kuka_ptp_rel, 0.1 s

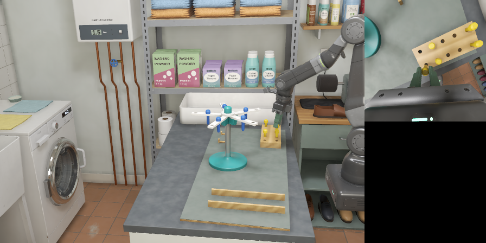R joints 24 16 107 0 47 0, 387 -216 123, 16 -7 -98, -40 -92 0, 18. Torso joints 454. Base. Camera 544 1570 819, 15 -92 -36, -99 -14 -4

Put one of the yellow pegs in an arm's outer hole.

PTP_REL {A1 -1.54, A2 -1.76, A3 -2.57, A4 -0.02, A5 4.27, A6 0.02}
GRIP(0.0)
